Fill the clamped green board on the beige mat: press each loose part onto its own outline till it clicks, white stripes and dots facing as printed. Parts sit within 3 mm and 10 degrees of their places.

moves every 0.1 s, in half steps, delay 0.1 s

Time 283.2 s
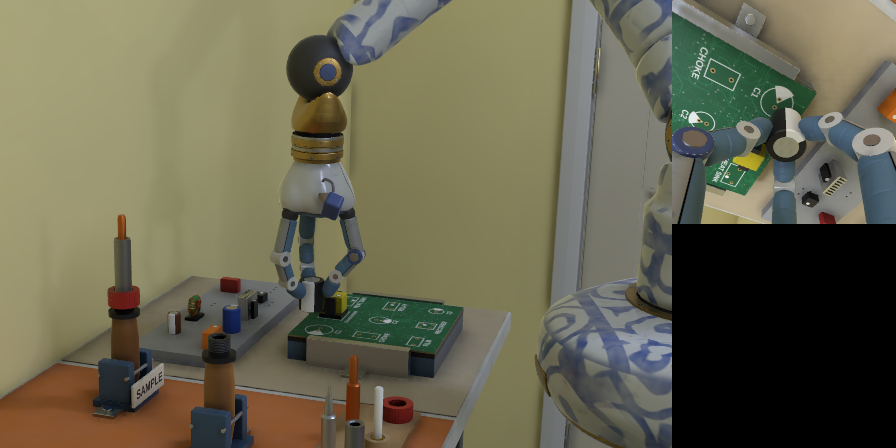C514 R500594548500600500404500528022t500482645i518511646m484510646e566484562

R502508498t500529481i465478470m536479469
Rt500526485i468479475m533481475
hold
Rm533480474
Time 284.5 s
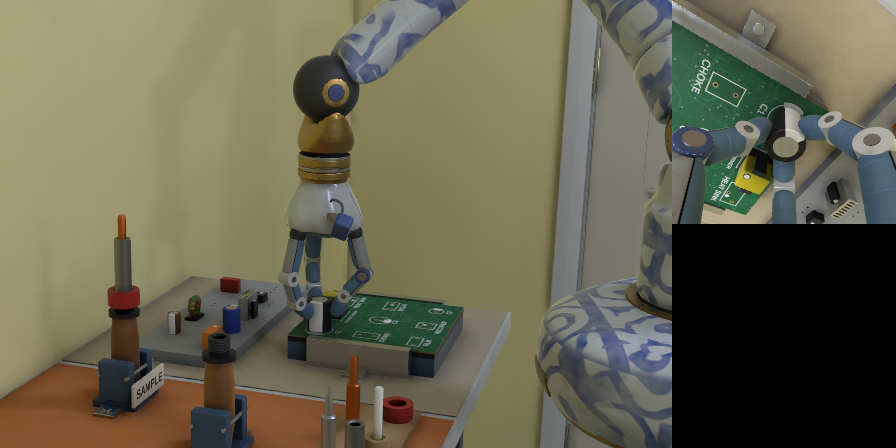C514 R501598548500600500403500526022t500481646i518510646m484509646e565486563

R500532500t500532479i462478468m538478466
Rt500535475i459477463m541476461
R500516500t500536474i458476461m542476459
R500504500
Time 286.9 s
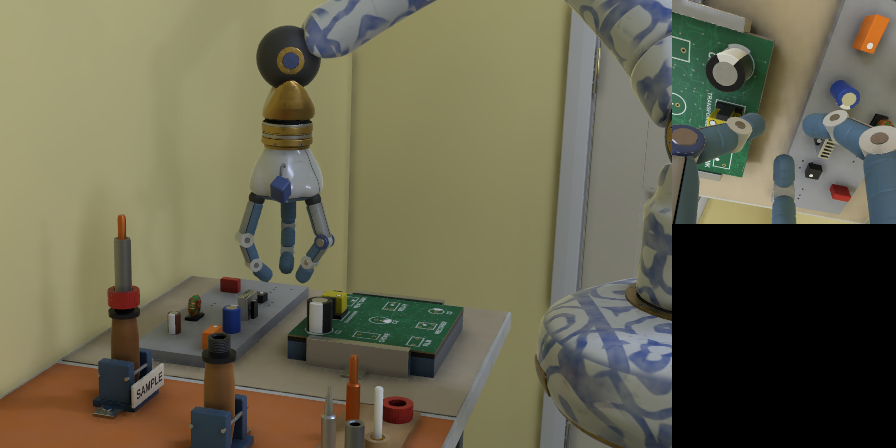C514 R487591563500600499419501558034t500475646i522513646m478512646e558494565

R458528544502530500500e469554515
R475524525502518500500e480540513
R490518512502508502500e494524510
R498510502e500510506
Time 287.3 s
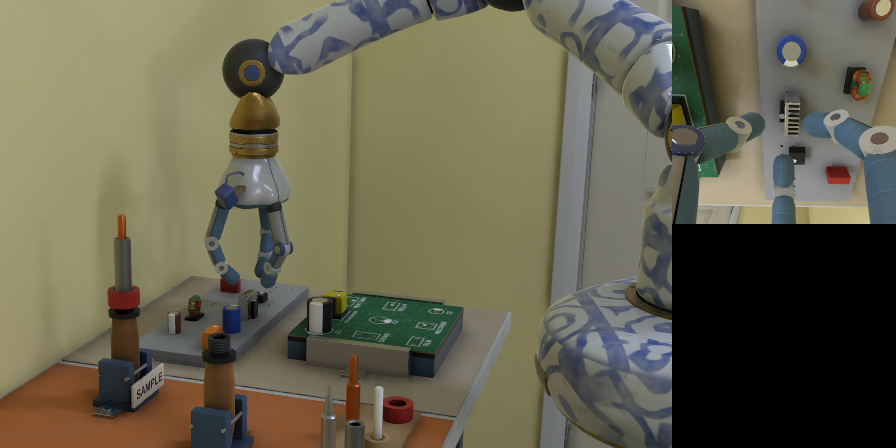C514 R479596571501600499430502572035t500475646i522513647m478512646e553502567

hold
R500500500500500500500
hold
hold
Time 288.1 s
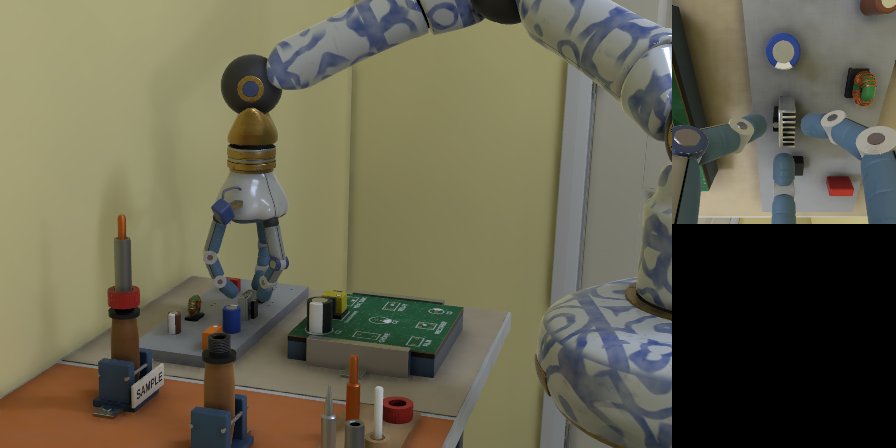C514 R479601571501600500431501572028t500478646i519511647m481511646e552505569

R500514498t500504500i496498500m504498500
Rt500504500i496498500m504498500
Rt500504500i496498500m504498500
R500498500t500499500i495497500m501500500
R500490500t500503499i496497498m504498498
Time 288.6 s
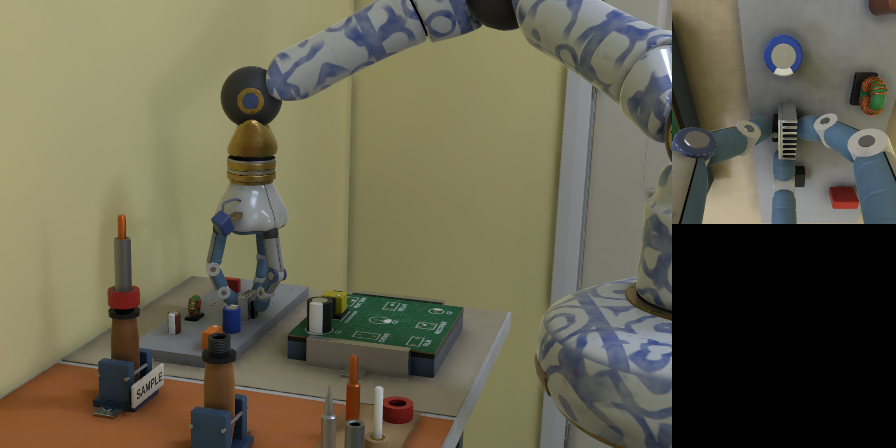C514 R479603571501600500431501572020t500482647i516509647m484509647e552506569

R502482500t500507497i492495495m508495495
R514470501t500509496i491495494m510494495
R530464507498500500500i492495495m508495496
R555468514494500502500
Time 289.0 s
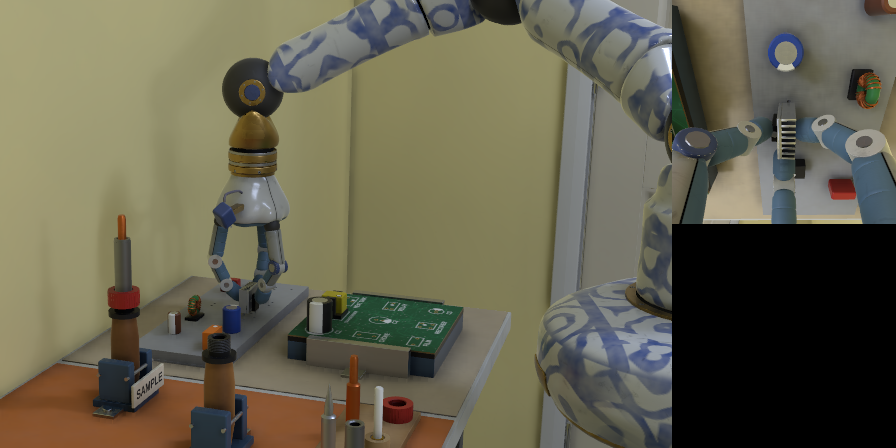C514 R480599571500600500431501572017t500483646i514509646m486508646e556502569

R575478517494500502500i492494496
R587488519494500502500i491493495m508495496
R591496519492500500500t500509496i490493494m510494495
R587498519492500500500t500510495i489492493m511493494
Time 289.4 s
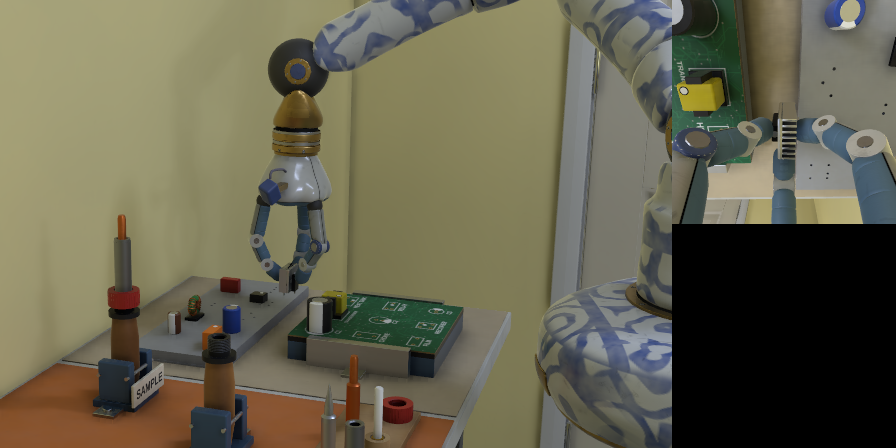C514 R494595574499600496431502572017t500483646i514509646m486508646e567496572

R573500517494500500500
R548504510496500500500
R526510507
R510510504
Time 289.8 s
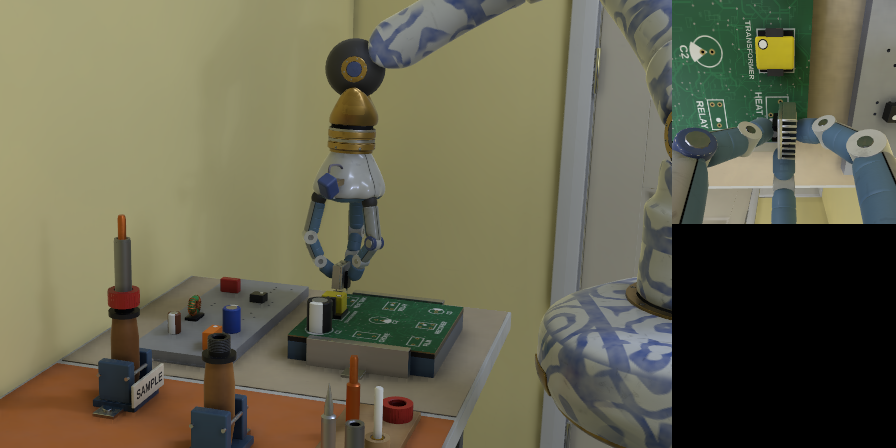C514 R509595578498600492431504572016t500483646i514508646m486508645e581493575

R502510500
hold
hold
hold
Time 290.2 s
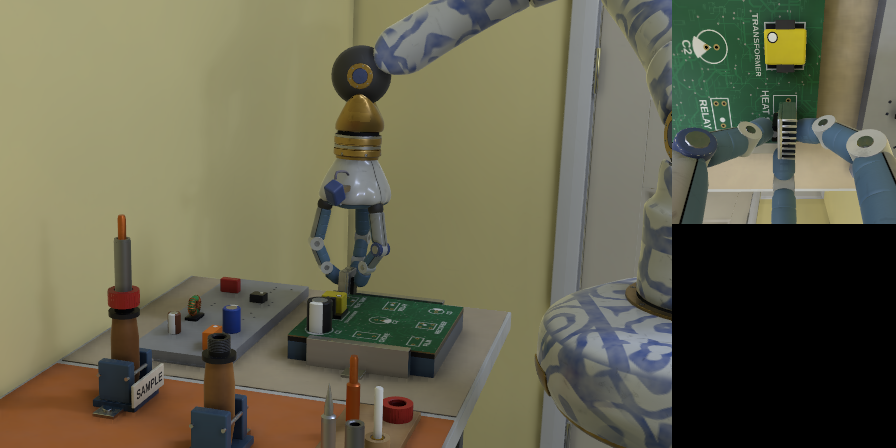C514 R510597578498600492431505572016t500483646i514508646m486508645e581494575

R498502498506498496500i489491494
R496504496512496492500
R496506494510498494500
R500508498
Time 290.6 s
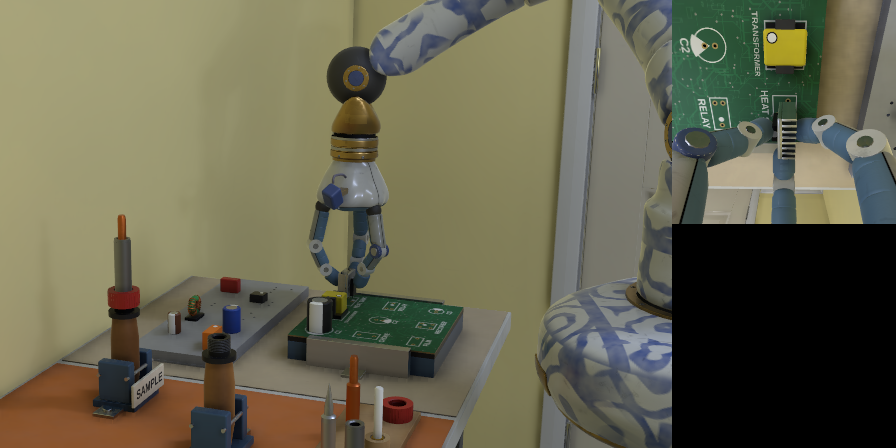C514 R509598577502600497430503571016t500483646i514508646m487508645e578493574

R500508500
R500508500
R500506500
hold
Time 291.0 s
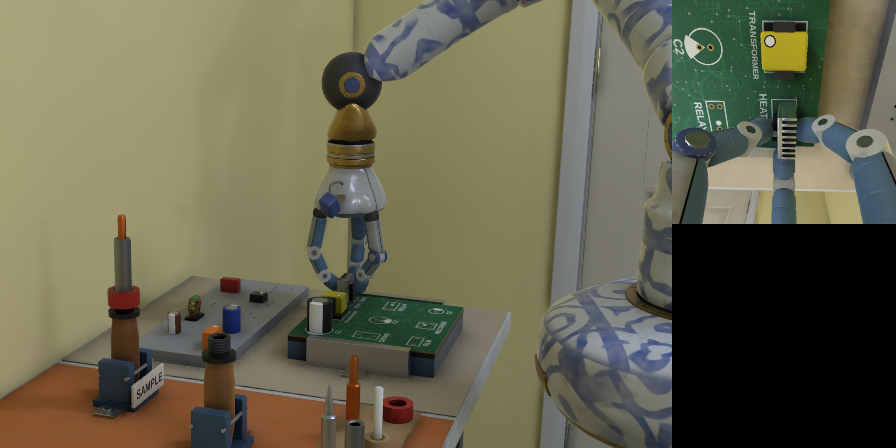C514 R509599577502600497430503572016t500483646i514508646m487508645e577493574

R500502500
hold
Rt500508497i492493496m507495497
Rt500503499i497497499m502498499
R500500500t500499500i501500500m499500500
Rt500499500i501501500m499501500
R500500500t500498500i502501500m499501500
R500498500t500498500i502501500m498501500
R500494500
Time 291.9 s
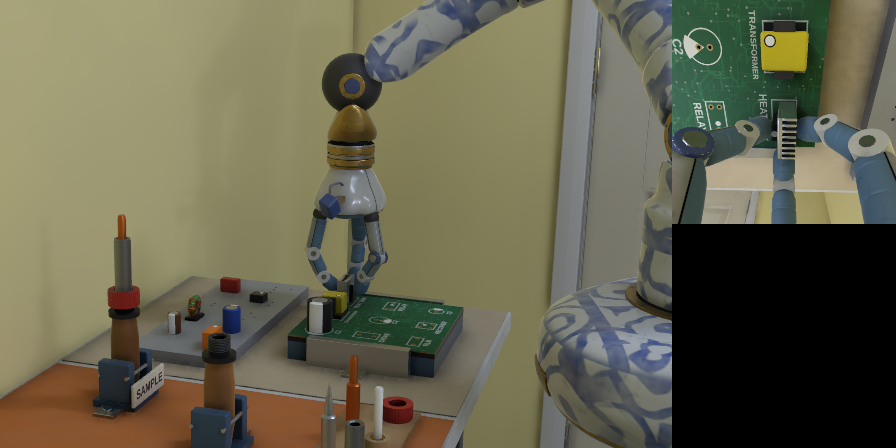C514 R509599577502600497430503572021t500480646i516510646m485509646e577493574

R500482500i502501500m498501500
R500470500t500499500i502501500m498501500
R500462498t500499500m498502500
R500462500t500499500m498501501
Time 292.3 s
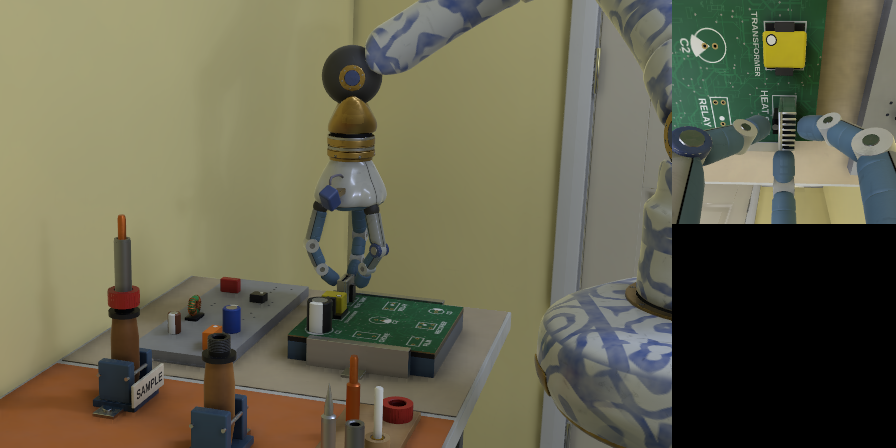C514 R509595577502600497430503572025t500479646i518511646m483510646e579491573

R500470500t500499500m498501501
R500482500i501500500
R500490500
hold
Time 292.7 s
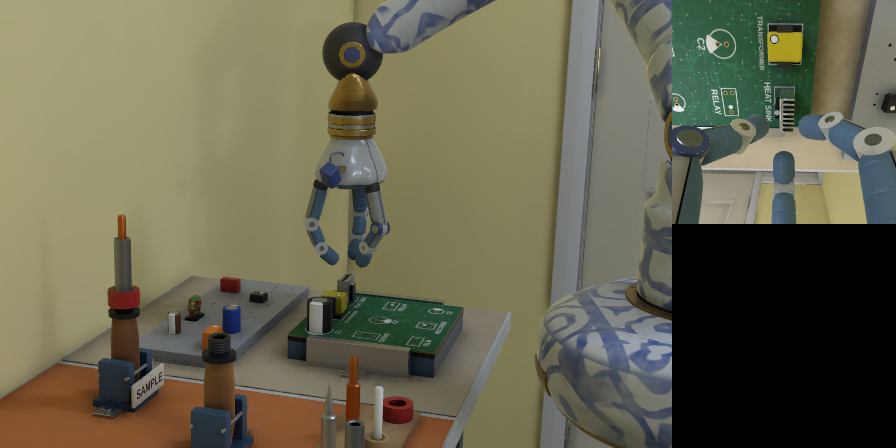C514 R509590577502600498430503571028t500478646i519511646m481511647e580489571

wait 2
Rt500497501i503502501m497502501
Rt500482505i515509504m485509504
Rt500462506i533519505m467519505
Rt500452501i544525500m456525500
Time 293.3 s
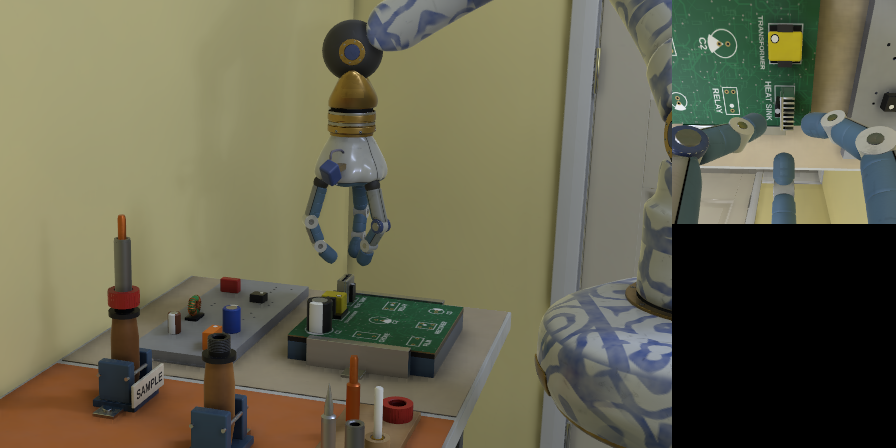C514 R509589577502600497430503572047t500467650i527516649m473516649e580489571

R500500500t500459496i538522496m462522496
Rt500475494
hold
hold
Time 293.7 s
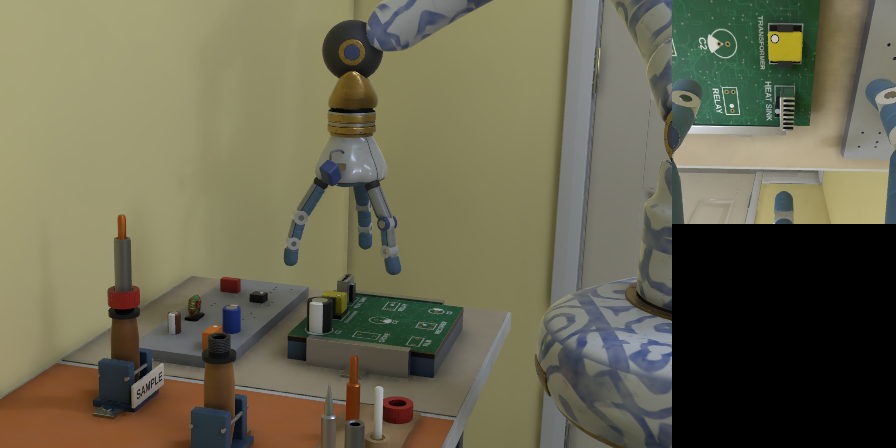C514 R509589577502600497430503572140t500422648i568539648m432539648e580489571

hold
R496500500t500506500i498499499m502499499
R488500502t500514500i493496500m507496500
R478500505502500500500i490494500m509495500
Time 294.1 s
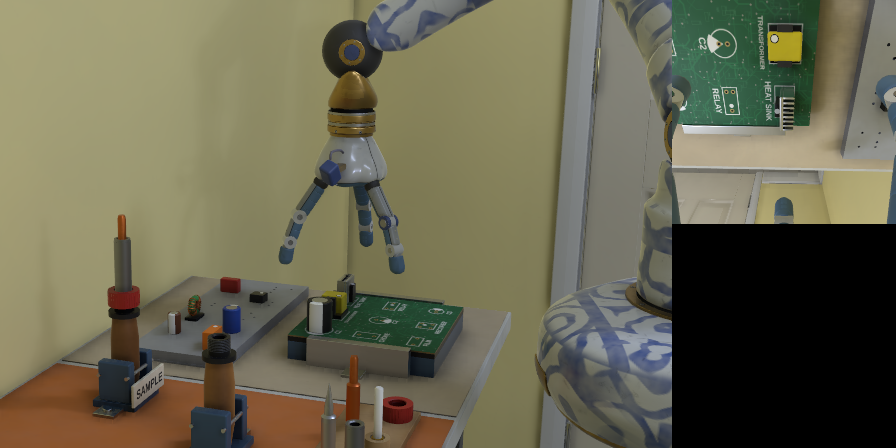C514 R509589577502600497430503571142t500421647i569540647m431540647e579489572

R470500509t500509500i490494500m509495500
R464500509t500505500i490495500m509495500
R458500512t500504500i491495500m509495500
R452500512t500504500i490495500m509495500
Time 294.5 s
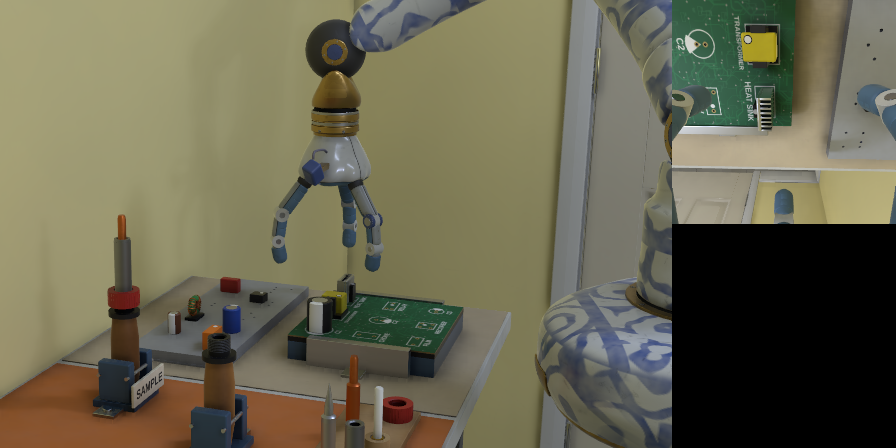C514 R502589579502600498430503572116t500434647i557533647m443533647e573493572

R448500512502500502500t500506500i491494500m509495500
R448500512t500507500i490494500m509495500
R448500512502502502500t500508500i490494500m509495500
R450500512t500508499i490494498m509495499
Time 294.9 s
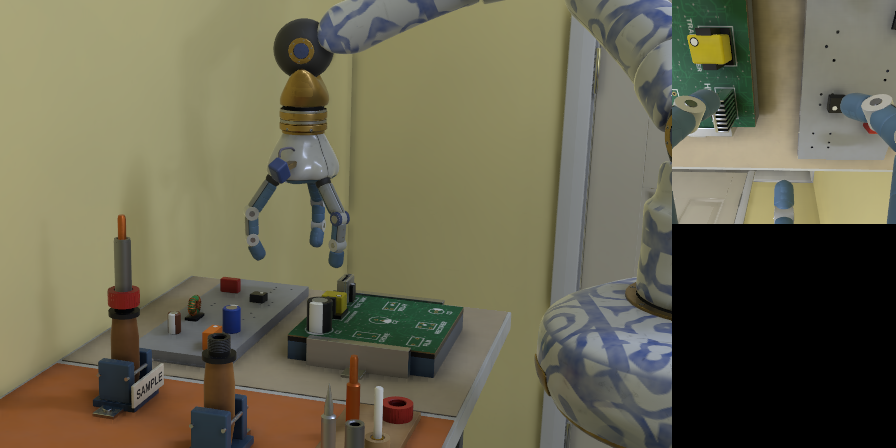C514 R491589582502600499430502572094t500441647i545526647m453527647e565498572

R454500512t500508499i490494493m510494496
R462502509t500508500i490494489m510494492
R468504507502500502500t500508500i489494488m510494489
R476514505t500511495i490494492m511494489
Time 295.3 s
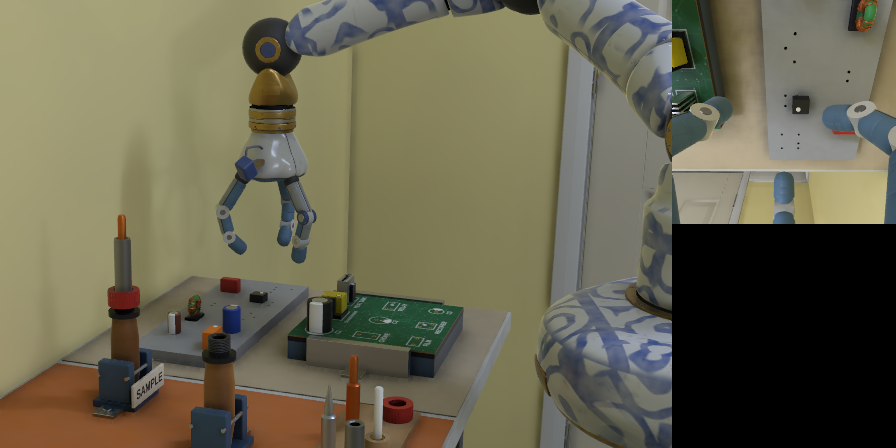C514 R482590584501600499431502572067t500451646i532518639m466520642e558503571

R486526505t500512490i496498496m510494493
R494540502t500512488i497499499m503498497
R498546500t500512491i497499500m503498499
R500546500t500509495
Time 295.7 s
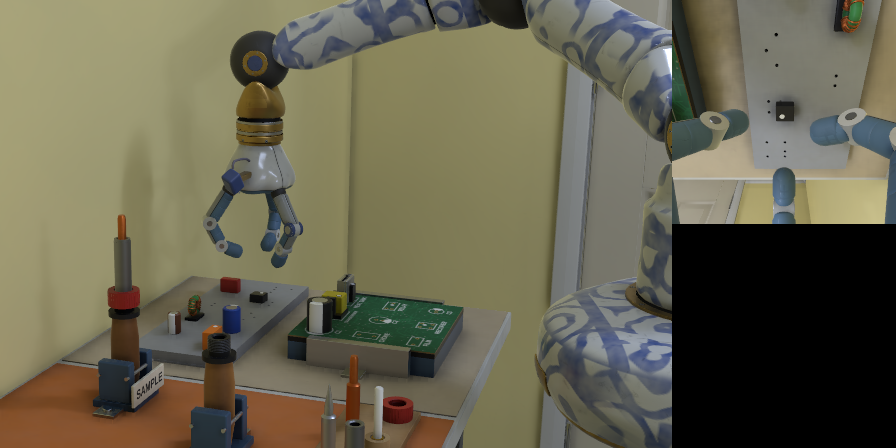C514 R480596585501600499431501572045t500466636i525515633m475514633e555508572

R500542500t500502502i498499499m503498499
R502534500t500497503i495497497m507496497
R502524500t500495501i500499500m501500500
R500512500t500501497i501500501
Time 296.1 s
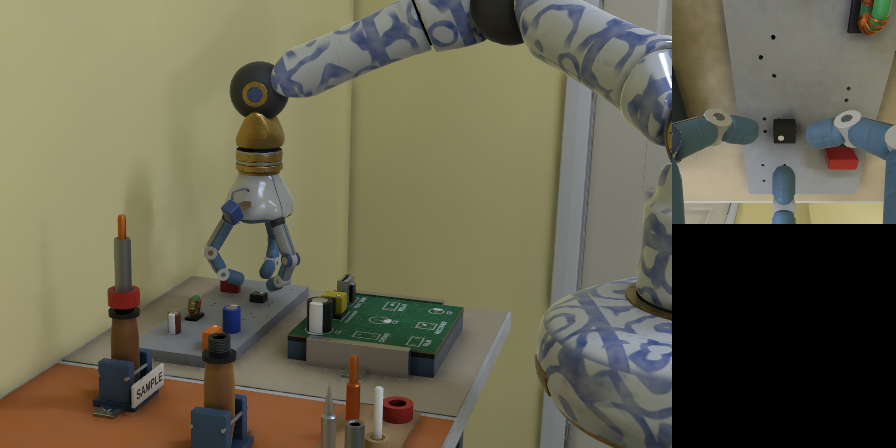C514 R480604584501600499431501572037t500470636i522513632m478512632e554511572

Rt500503497
hold
Rt500502499
Rt500502500
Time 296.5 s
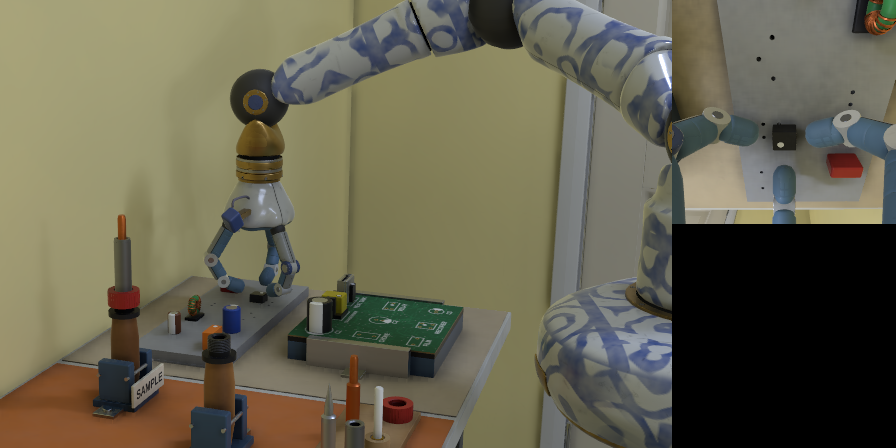C514 R480605584500600500431501572037t500472633i523513633m478513632e554512573

R500504500t500502500
R500508500
R500514500
R500516500
R500516502
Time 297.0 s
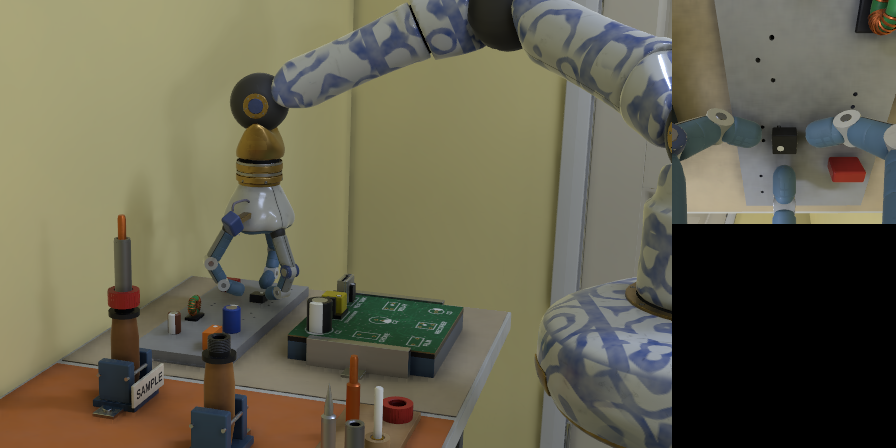C514 R480608584501600500431501572036t500474633i523513633m478513632e553514573

R498512502
hold
R500502500
hold
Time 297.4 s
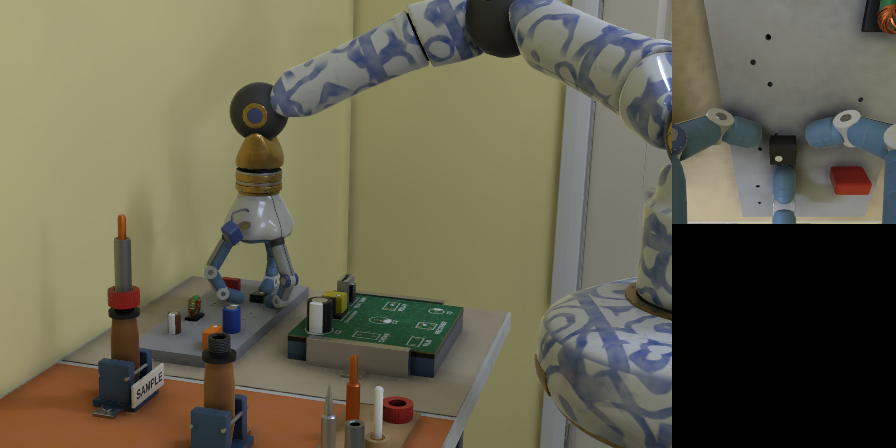C514 R479610585500600500431500572036t500474633i523513633m478513632e553515573

hold
Rt500505500i496498500m504497500
hold
Ri496498500m504497500
Rt500503500i496498500m504498500
Rt500503500i496498500m504498500
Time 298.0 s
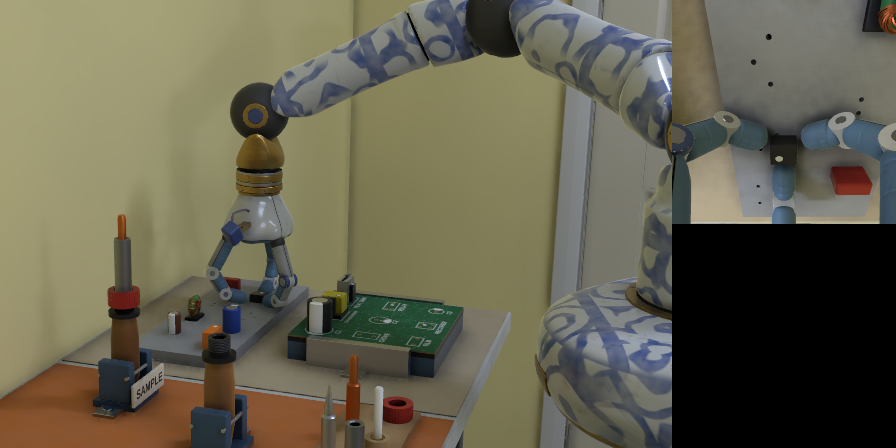C514 R480610585500600500431501572027t500478632i519511632m482510632e553515573

Rt500503500i496498500m504498500
Rt500503500i496497500m504498500
Rt500499500i500499500m504498500
Rt500508495i488493492m512493492
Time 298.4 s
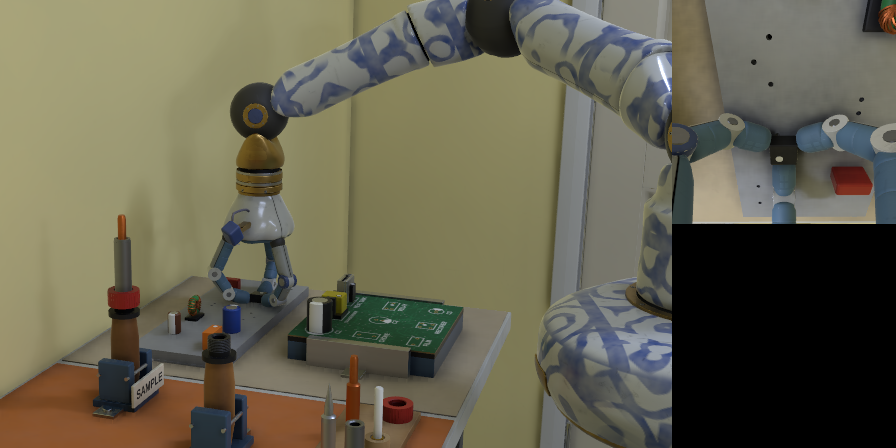C514 R480610585500600500431501572020t500481633i516509633m485509633e553515573

Rt500517487i478487479m522487479
Rt500523481i471483468m528484468
Rt500522483i473484471m527485471
Rt500521484i473484472m526485472
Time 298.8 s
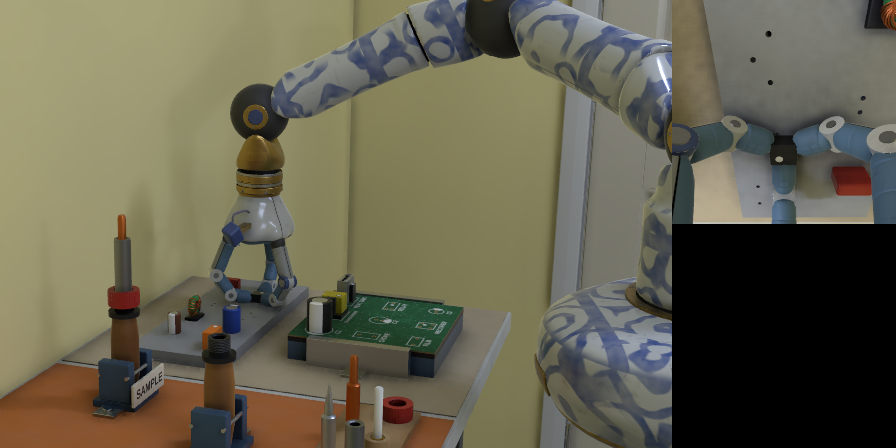C514 R480610585500600500431501572015t500484631i514508631m488507631e553515573

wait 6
R498494496
R498490496
R498484496
R498478496500500500500
R498476496
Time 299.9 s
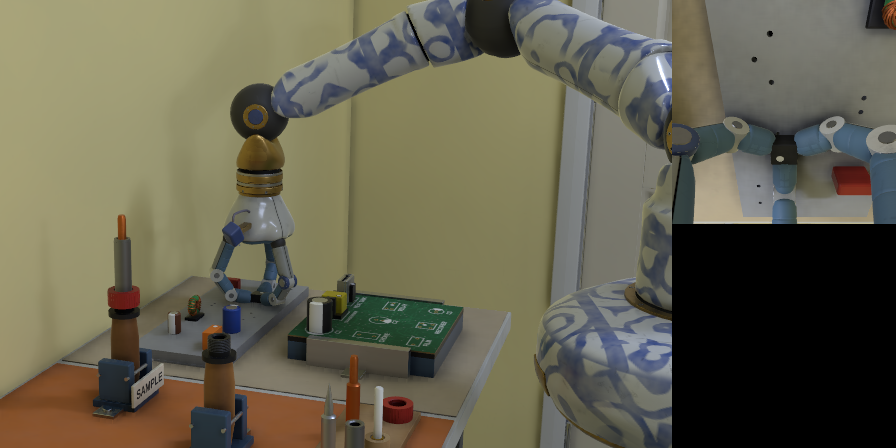C514 R480610585501600500431501572014t500484631i513509632m488508632e553514573

R498474496
Rt500520482i473483470m526484470
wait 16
R498480498t500511492i484490487m516490487
R500486498t500500501i499500500m501500500
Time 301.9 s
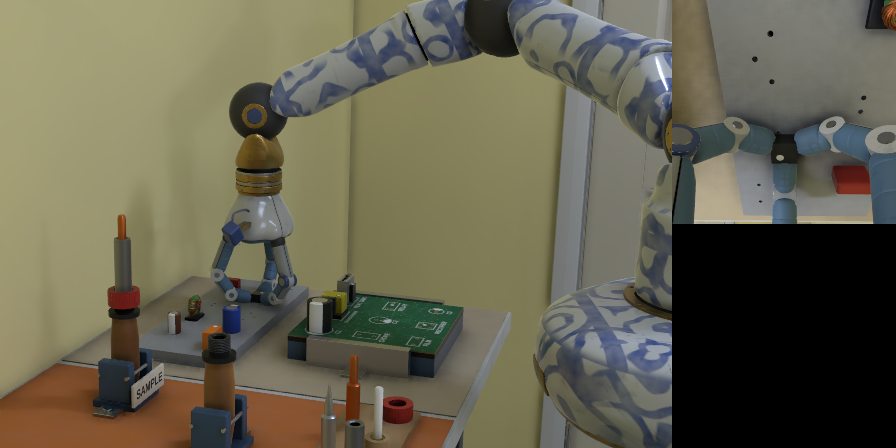C514 R480610585501600500431501572015t500484632i513509632m488508632e553514573

R500492500500500500500t500499500i501500500m499500500
R500500500t500499499i501500499m499501499
Rt500499498m499500498
Rt500498499i501501499m498501499
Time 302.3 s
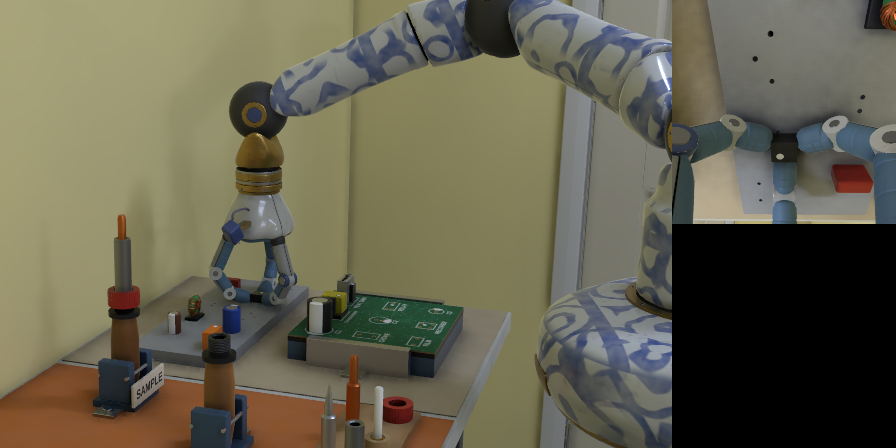C514 R480610585501600500431501572020t500481633i515510633m486509633e553515573

Rt500494500i506503500m493504500
Rt500493500i507503500
R500500500t500497500i504501500m495502500
Rm498500500
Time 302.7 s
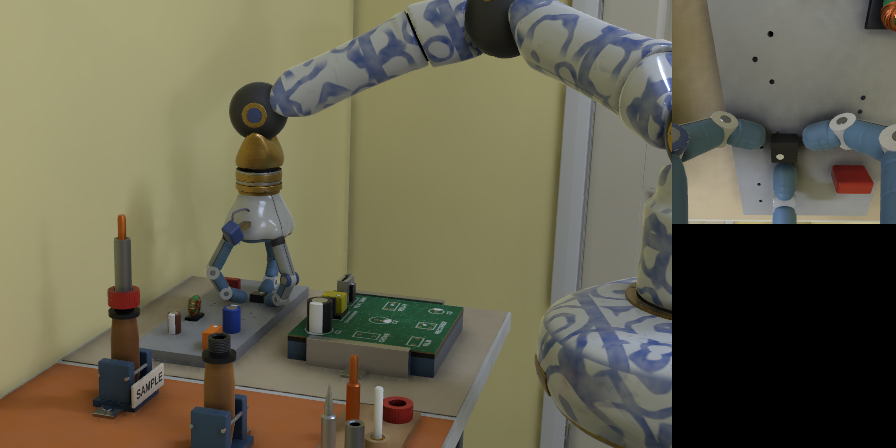C514 R480610585501600500431501572032t500475632i521513633m480512632e553515573

Rt500505500i498498500m502498500
R500500498t500506500i496497500m504498500
R500500498500500502500m504498500
Rt500504500i496498500m504498500
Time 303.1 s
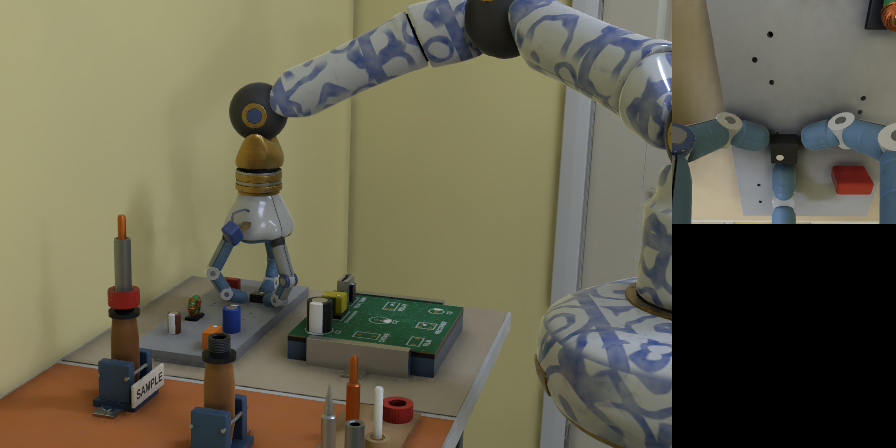C514 R480610585501600500431501572024t500481632i518510632m483510632e553515573

R500500500t500498500i496498500m504498500
Ri498499500m504498500
Ri501500500m504498500
R500498500t500505498i494496496m506497496
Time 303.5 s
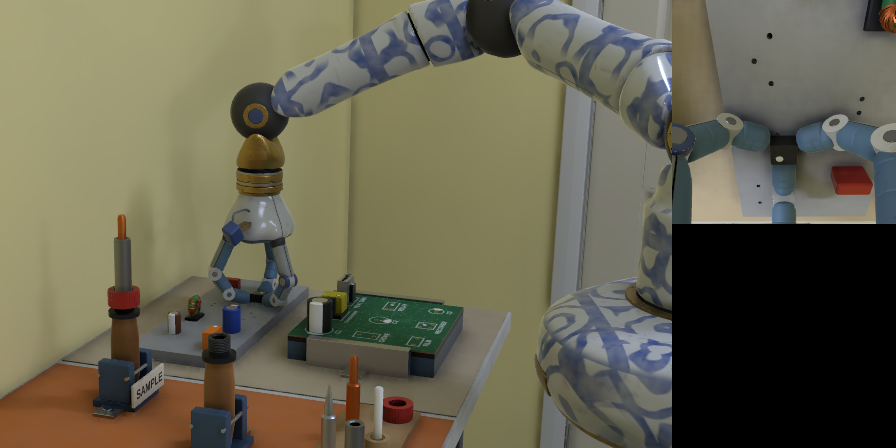C514 R480610585500600500431500572021t500479632i516509633m485508633e553515573

R500496500t500515491i481489485m517490485
R500492498t500522484i472484473m526485472e496488494
R500486498t500519487i476486478m523487478e498486494
R498482500
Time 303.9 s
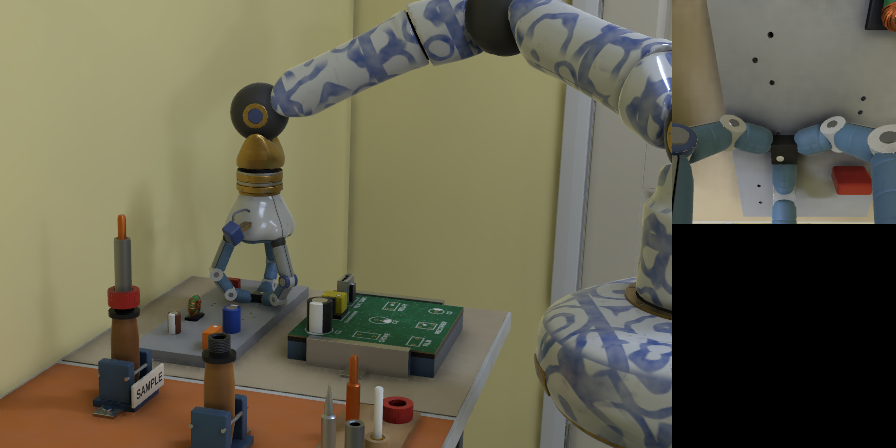C514 R480610585501600499431501572017t500482631i514509632m487508631e553514573

R498480500t500520484i475484473m525485474
R498480500t500522481i473483468m527484469
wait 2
R500484500t500512491i484490486m516490486
R500490500t500499500i499500500m501500500
R500494500500500500500i501500500m499500500
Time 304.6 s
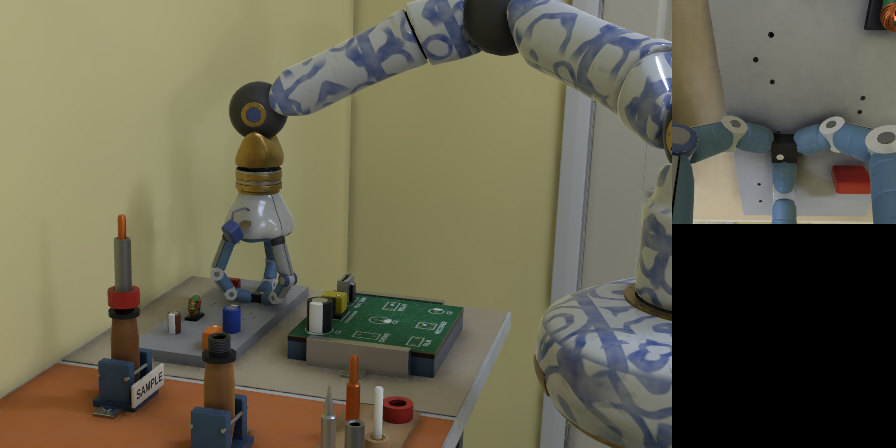C514 R480609585501600499431502572016t500482633i514509633m487507632e553514572

R502498500t500498500i501501500m499501500
R502502500t500498500i501501499m499501499
Rt500497499i502501499m498501499
Rt500495499i506502498m494504499
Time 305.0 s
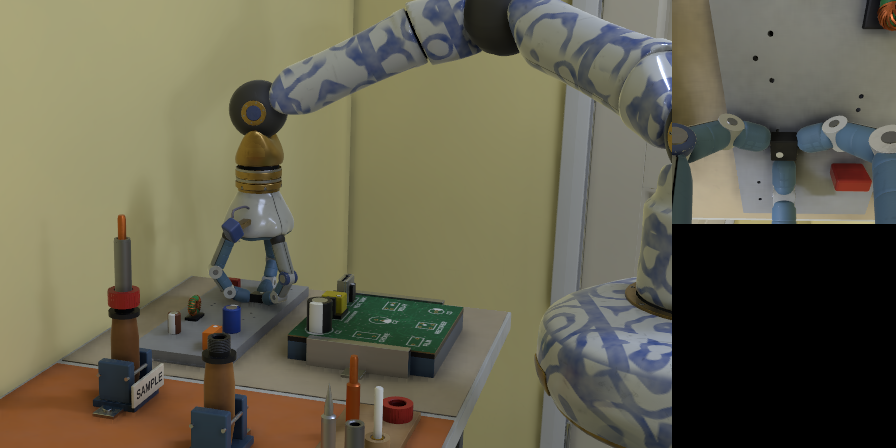C514 R480609585501600499431502572021t500480633i516511634m485509633e553514572

R500502498t500497500i506502499m494503500
Ri503501499m496502500
Ri501500500
Rt500505500i498498500m502499500
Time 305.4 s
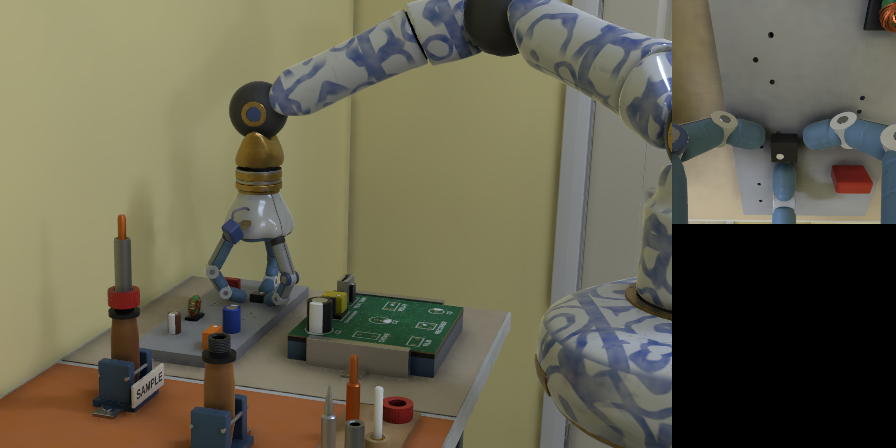C514 R480609585501600499431502572031t500476633i521512632m480512632e552514572

R500500500t500506500i496498500m504498500
R500502498502500502500i496498500
Rt500504500i496498500m504498500
R500500500t500498500i496498500m504497500
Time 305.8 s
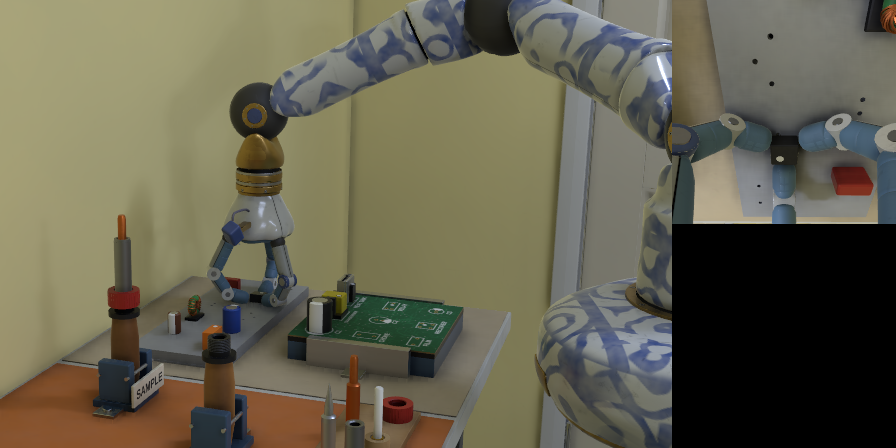C514 R480610585501600500431501572022t500482633i517510632m484510632e553514572

Ri501500500m504497500
Rt500499500i500499500m501500500
R500498498t500510494i488493491m512493491
R500496498t500520487i476486479m522487479
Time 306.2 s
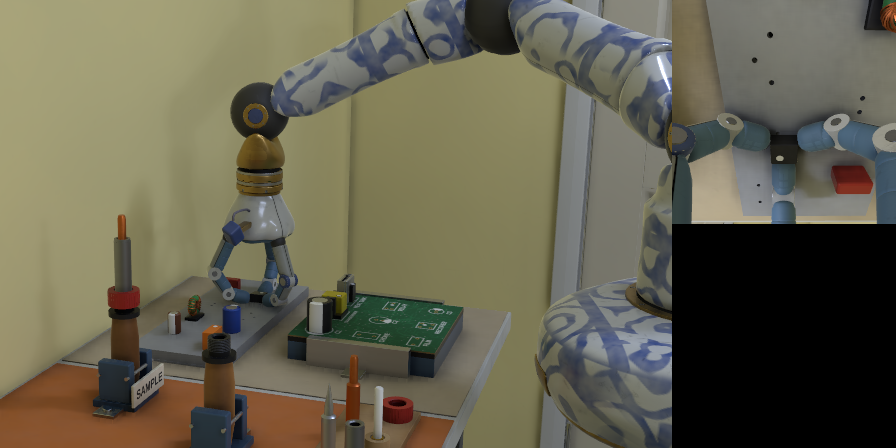C514 R480610585501600500431501572019t500482632i516509632m486508632e553514572

R500492498t500519486i475486477m524486476
R500484498t500518487m523487478
R498480498t500519485i475484475m525486475
R498478498t500521483i473483471m527485471
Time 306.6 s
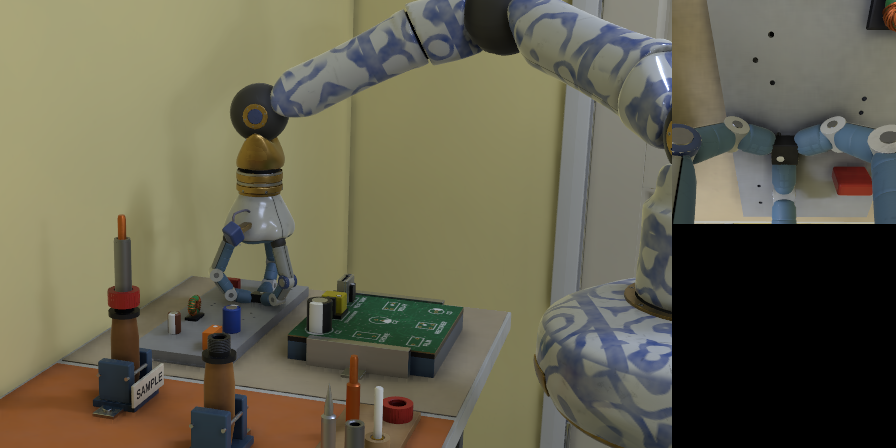C514 R480610585501600499431501572015t500484632i514509632m487507632e553514573

R498478498t500521482i473483470m527485470
Rt500521481
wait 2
R498484498t500512492i484490487m516491487
R500488500t500499500i499500500m501500500
R500494500500500500500i501500500m499500500
R500500500t500499499i501500499m499500499
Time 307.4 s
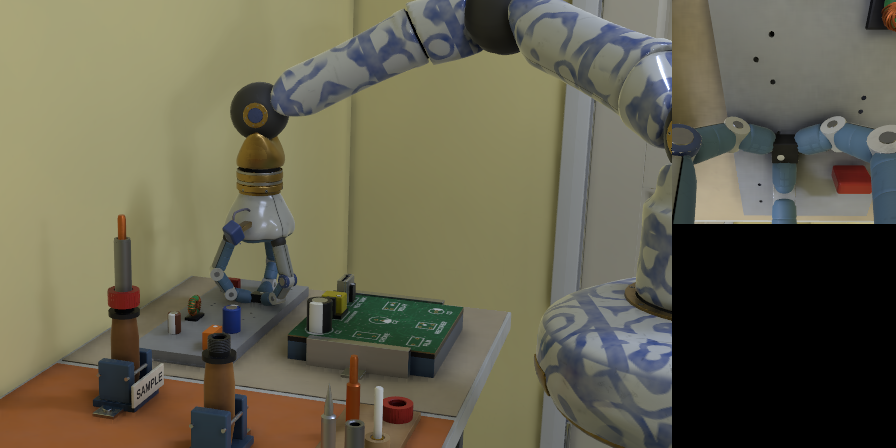C514 R480609585501600500431501572017t500483633i515510633m487508633e553514573

Rt500499499i501500499m499500499
Rt500498499i502501499m499501499
Rt500494500i505502500m494504500
Rt500493500i506502500m494504500
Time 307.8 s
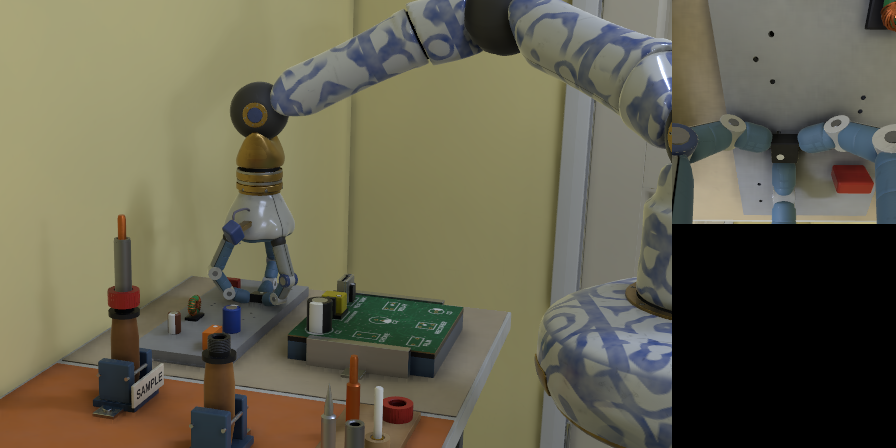C514 R480609585501600499431501572021t500481632i516511633m485509633e553514573

Rt500496500i503501500m495503500
Ri501500500m498501500
Rt500505500i498498500m503498500
R500502500t500507500i496497500m504497500
